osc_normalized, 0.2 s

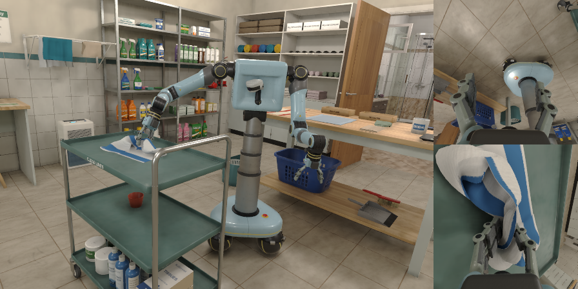R 460 -621 840, 38 -33 -86, 53 -69 50, 22. L 450 242 693, -23 0 -97, 0 -100 0, 104. Camera 1790 -269 1233, -96 2 -27, 0 100 6

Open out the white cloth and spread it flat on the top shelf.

[-0.007, 0.006, 0.008, 0.000, 0.000, 0.000, 0.27, 0.000, 0.000, 0.000, 0.000, 0.000, 0.000, -1.00]
